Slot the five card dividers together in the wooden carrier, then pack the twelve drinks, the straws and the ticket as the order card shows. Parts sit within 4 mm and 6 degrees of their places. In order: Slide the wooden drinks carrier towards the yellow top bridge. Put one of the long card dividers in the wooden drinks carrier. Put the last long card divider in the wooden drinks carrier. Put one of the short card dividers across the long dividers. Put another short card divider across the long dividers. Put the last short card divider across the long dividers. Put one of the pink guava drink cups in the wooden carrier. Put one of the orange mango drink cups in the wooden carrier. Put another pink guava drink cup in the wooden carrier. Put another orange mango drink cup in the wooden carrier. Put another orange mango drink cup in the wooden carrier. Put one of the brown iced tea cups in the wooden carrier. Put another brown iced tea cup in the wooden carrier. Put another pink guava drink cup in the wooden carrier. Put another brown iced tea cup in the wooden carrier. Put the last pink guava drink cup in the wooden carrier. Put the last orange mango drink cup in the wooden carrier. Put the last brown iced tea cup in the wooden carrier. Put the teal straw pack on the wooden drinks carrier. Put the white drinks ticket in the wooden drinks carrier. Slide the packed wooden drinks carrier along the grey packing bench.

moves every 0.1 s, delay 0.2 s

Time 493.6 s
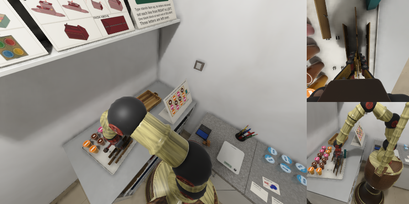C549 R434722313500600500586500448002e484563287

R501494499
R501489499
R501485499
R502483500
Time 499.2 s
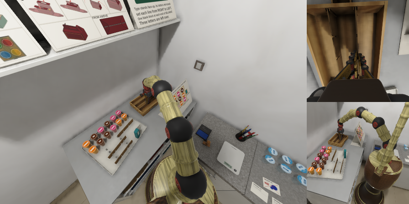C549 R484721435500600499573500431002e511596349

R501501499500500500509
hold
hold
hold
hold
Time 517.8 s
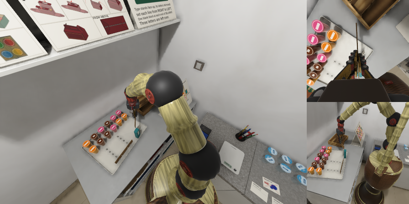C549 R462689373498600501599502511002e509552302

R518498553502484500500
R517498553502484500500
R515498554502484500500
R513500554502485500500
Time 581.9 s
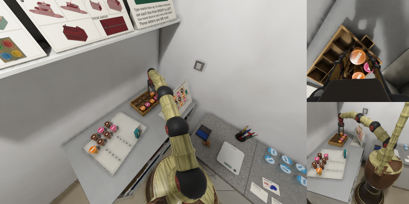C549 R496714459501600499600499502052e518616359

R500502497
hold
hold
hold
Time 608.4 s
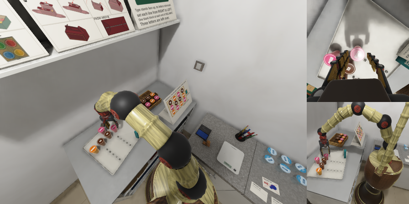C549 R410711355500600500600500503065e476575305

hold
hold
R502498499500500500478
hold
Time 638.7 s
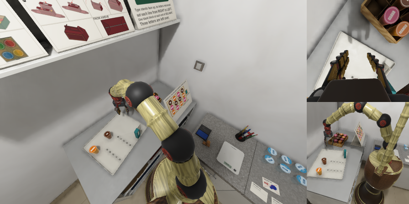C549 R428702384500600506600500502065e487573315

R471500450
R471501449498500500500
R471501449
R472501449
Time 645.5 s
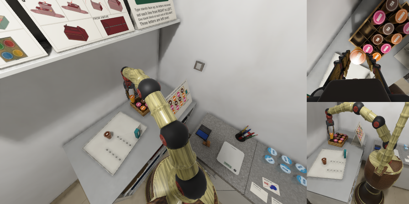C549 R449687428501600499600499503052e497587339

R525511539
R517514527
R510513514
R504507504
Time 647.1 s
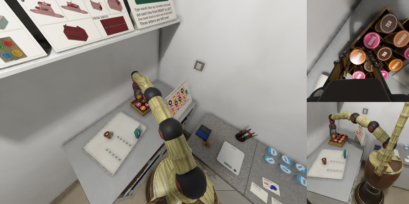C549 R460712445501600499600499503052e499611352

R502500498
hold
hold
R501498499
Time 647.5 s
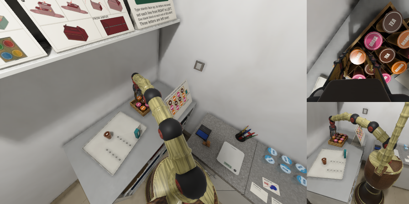C549 R460715445501600499600499503056e499614352

hold
hold
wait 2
R501490498
R500480496
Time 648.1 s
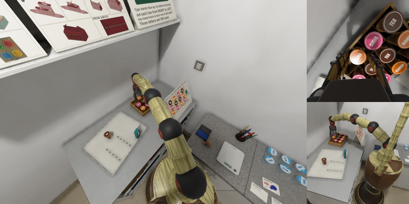C549 R460715445501600499600499503065e499614352

R497467490
R493461481
R485465469
R478476458
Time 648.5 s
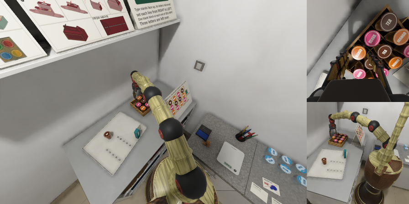C549 R458707443501600499600499503065e499609350

R475490451
R473498450
R474502450
R474502450499500501500
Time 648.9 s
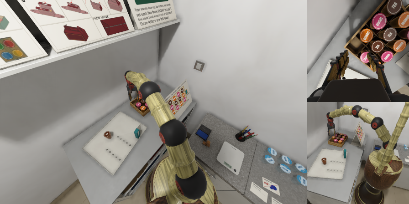C549 R449699427501600500600499503065e496592341

R475502450
R474502450
R473501450
R473501450
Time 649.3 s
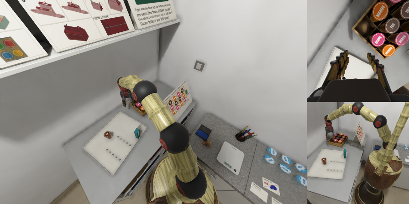C549 R437701404501600500600499503065e490581327

R474502449
R474502450
R474502450
R474501450
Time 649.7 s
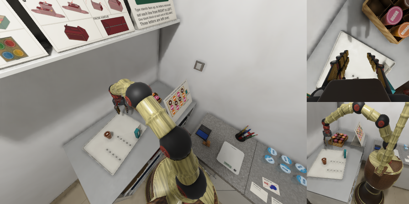C549 R427702386501600500600499503065e487576320

R474502450
R473502450
R474503450
R473502451500500501500
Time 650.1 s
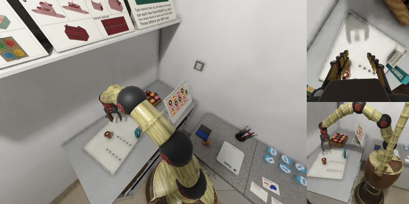C549 R416703366501600500600499503065e481573310

R476504453
R478506456
R484507468
R490506480
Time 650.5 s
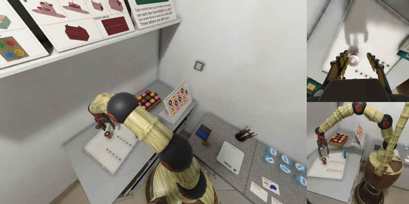C549 R404706344501600500600499503065e475572298

R497503491
hold
hold
R501498499
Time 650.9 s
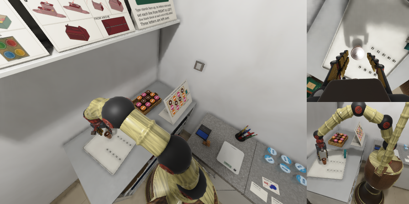C549 R401708339501600500600499503065e473573296

hold
hold
hold
hold
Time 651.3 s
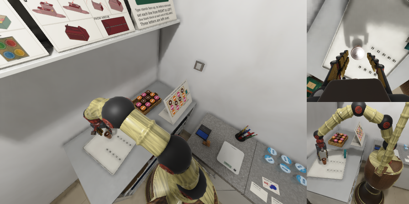C549 R401708339501600500600499503065e473573296

hold
R501503500
R501507500
R501511500
R501512500
R502512500
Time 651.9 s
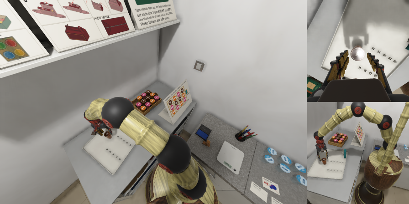C549 R401712339501600500600499503065e471575297

R502509499
R502504499
hold
hold
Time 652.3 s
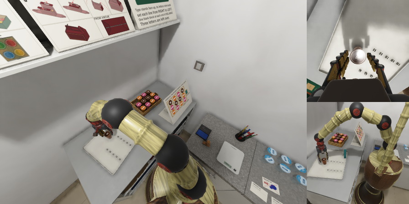C549 R401716339501600500600499503065e470577298

R501498499500500501478
hold
hold
hold
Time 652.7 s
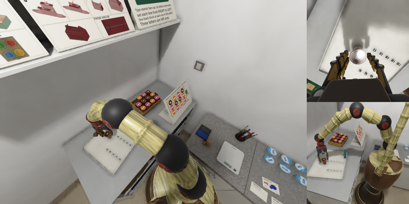C549 R401716339500600500600500503065e470577298

hold
hold
hold
hold
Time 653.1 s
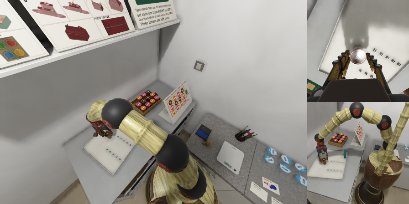C549 R401716339500600500600500503054e470577298

hold
hold
hold
hold
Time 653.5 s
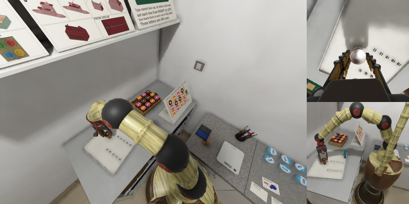C549 R401716339500600500600500503052e470577298

R501491500
R502482501
R505469507
R510462515
R516463528
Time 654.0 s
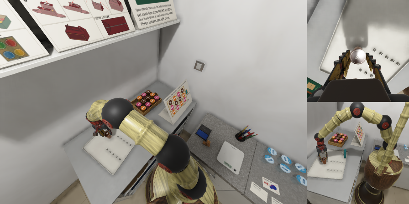C549 R401712340500600500600500503052e473574297

R521472538
R524481545
R524486547
R525489547
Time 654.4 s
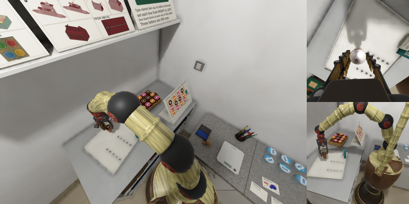C549 R407699352499600499600501503052e479570303

R526491547
R526493547
R526494548
R525494548
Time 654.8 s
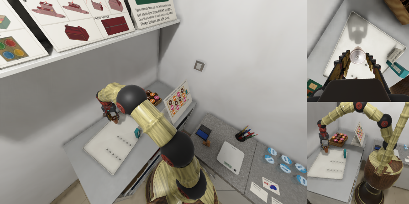C549 R416696369499600499600501503052e483570309

R526495547
R526494547
R526494548
R526495548
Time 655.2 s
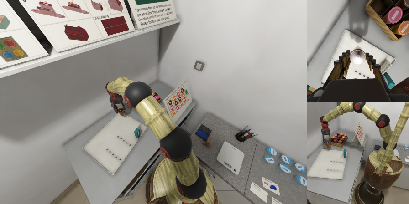C549 R426695389500600499600500503052e487574319

R526495548
R526496547
R525495546
R524497544
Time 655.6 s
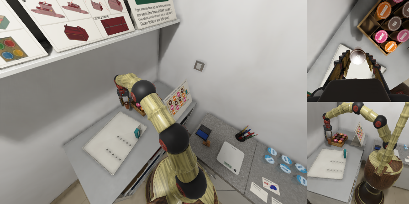C549 R436694409500600499600500503052e491581329

R522499540
R517502530
R511503518
R506502507
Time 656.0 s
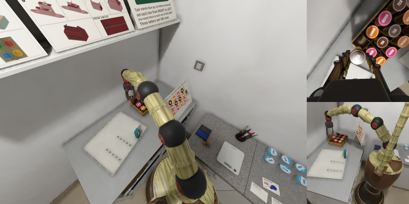C549 R445693428500600499600500503052e494591340

hold
hold
hold
R502505499
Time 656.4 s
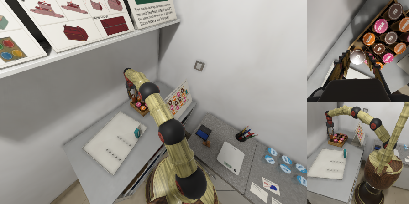C549 R447695433500600499600500503052e495595342

R503514499
R503523499
R502526499500500501500
R502530499
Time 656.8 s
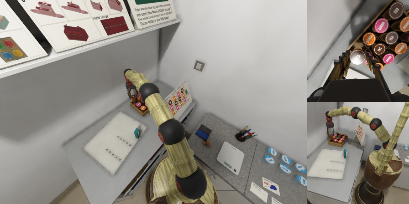C549 R448699433500600499600500503052e495598344

R502532498
R502525498
R501515499500500500513
R501505499
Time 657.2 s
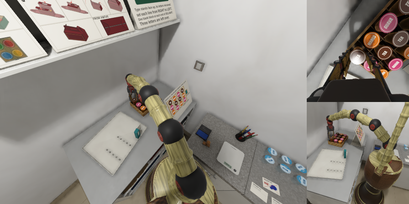C549 R448711433499600499600501503052e494603345

hold
hold
hold
hold
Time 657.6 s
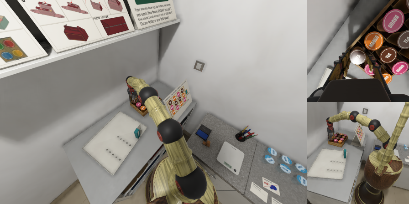C549 R448715433499600499600501503054e494605346

hold
R502498498
hold
hold
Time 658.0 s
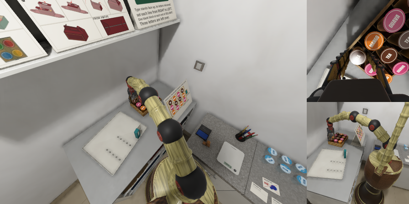C549 R448715433499600499600501503065e494605346

hold
hold
hold
R502497499
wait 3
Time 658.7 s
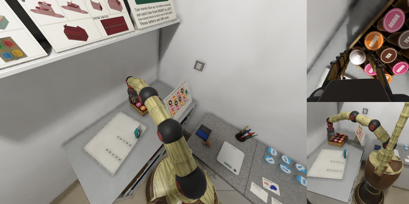C549 R448715433499600499600501503065e494605346

R502491498
R502481497501500500475
R503468491501501500500
R504461483501502500500
R506462470501504500500
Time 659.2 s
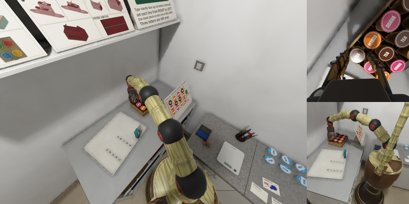C549 R449709431499600499600501502065e495599343

R509469459501506499500
R511481450502507498500
R511490447502507498500
R510495446502507499500
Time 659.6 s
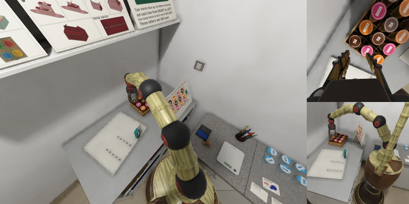C549 R451697417500600503600500495049e498580331

R511495447502507499500
R511495446502507499500
R511496445501508499500
R511496446501508499500
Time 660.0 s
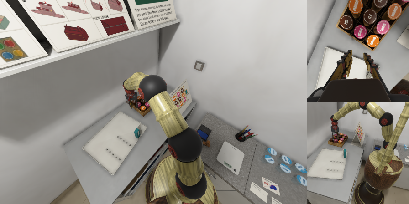C549 R455696398502600507599499486040e501568320

R512495446502507499500
R511495446502507499500
R511496446502507499500
R511497446502508499500
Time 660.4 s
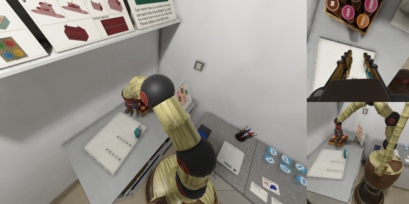C549 R459694373504599511597499474040e506556302

R511497447502508499500
R511498449502507499500
R510500454502506500500
R507503466501504500500
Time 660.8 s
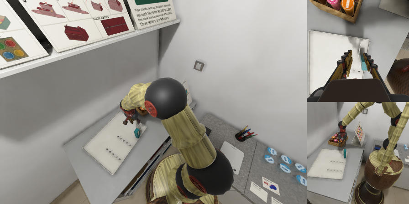C549 R463694354506599514594499465040e509551291

R505504478500503500500
R503503490
hold
hold
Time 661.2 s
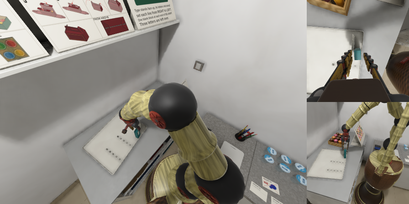C549 R465695342507598516592500460040e512548284

hold
R500503499500499500500
R498508499500498500500
R499516500500498500500
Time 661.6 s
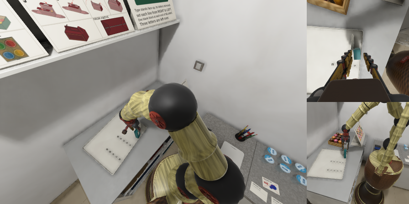C549 R465695342507599516591500460040e512548283

R500520500
R502519499
R501514499
R501506499
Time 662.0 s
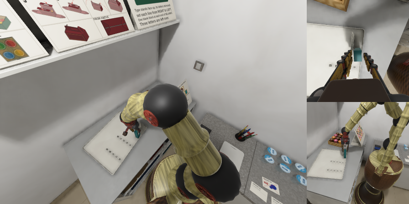C549 R465703342507599515592499462040e508551286

R501501499
hold
R502499499500500500476
hold
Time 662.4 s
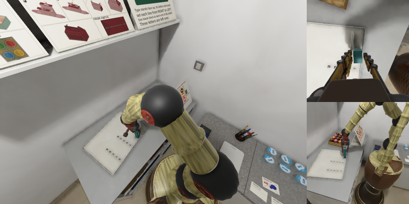C549 R465706342507599516592500462040e507553288

hold
hold
hold
hold
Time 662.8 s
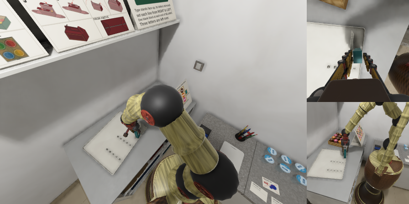C549 R465706342507599516592499462034e506553288

hold
hold
hold
hold
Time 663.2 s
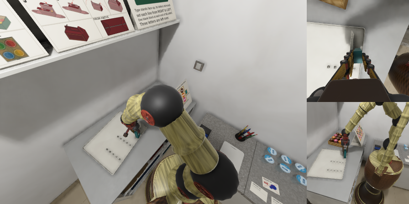C549 R465706341507599516592499462027e506553288

hold
hold
R501489500
R501478500
R502463503500499501500
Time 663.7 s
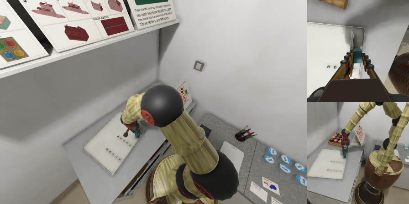C549 R465705341507599516592499462026e507553287

R505454506500498500500
R508448516500496500500
R511451526500493500500
R515459538500490501500
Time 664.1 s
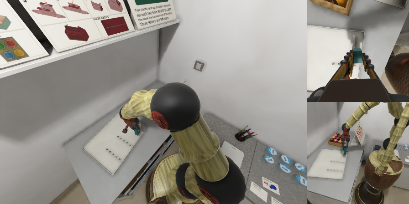C549 R466688345506598516594500465026e516545281

R518468546500488501500
R520478551500486501500
R521485553501485501500
R521492554502485501500
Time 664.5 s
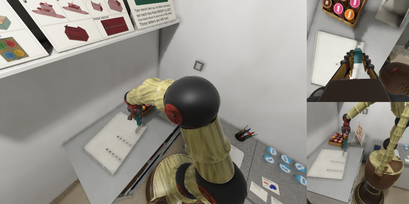C549 R471675360501599516598502478026e520543282

R522495555503485501500
R522498554503485501500
R522498555503485501500
R522498555503485501500
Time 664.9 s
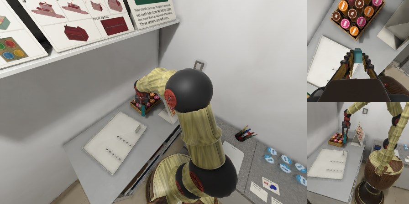C549 R480673385495599516600505502026e522545295

R522498555503485501500
R521497554504485501500
R521497554504485501500
R521498554504485501500
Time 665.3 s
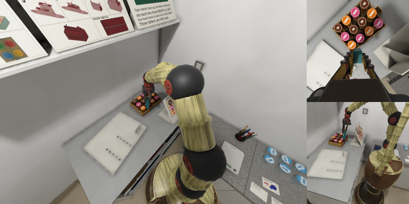C549 R487673405490598517598506521026e523550305

R522498555504485502500
R522498555504485502500
R522498554505485501500
R521500553505485501500
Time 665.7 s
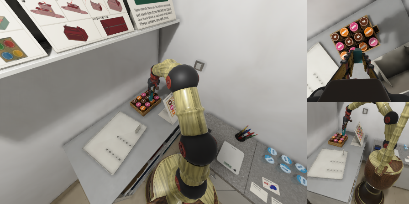C549 R496673428484597518590507542026e526558320

R520503553505486501500
R520510552505486501500
R519518550505487501500
R516528541505489501500
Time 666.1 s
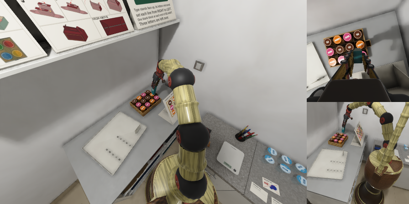C549 R504674450479596519579506561026e530570335

R512534531504492501500
R506531517503495500500
R502522506502498500500
R499510499
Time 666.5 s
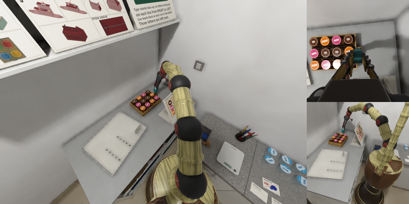C549 R510687466474595519569504572026e534588349

hold
hold
hold
hold
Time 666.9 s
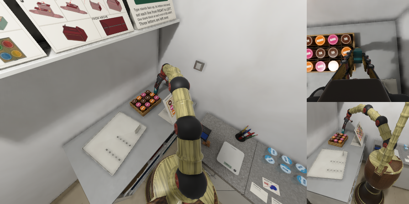C549 R510691467474594521569503573026e534592352

hold
R499498498
R498498498
hold
hold
